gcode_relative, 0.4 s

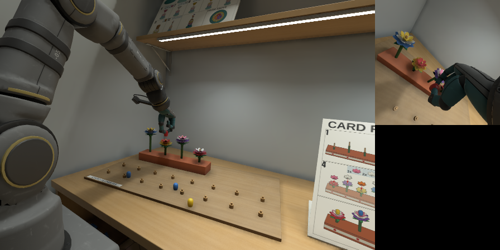R 550 116 160, -1 -1 -100, 100 -1 -1, 5, tips 15 26 91, 16 49 92, 5 38 53. Base. Camera -11 -340 314, 83 54 -16, 55 -83 5

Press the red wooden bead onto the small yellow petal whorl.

G91 G1 X36.0 Y82.0 Z22.2 A0.0 B-0.1 C8.4 S0.0
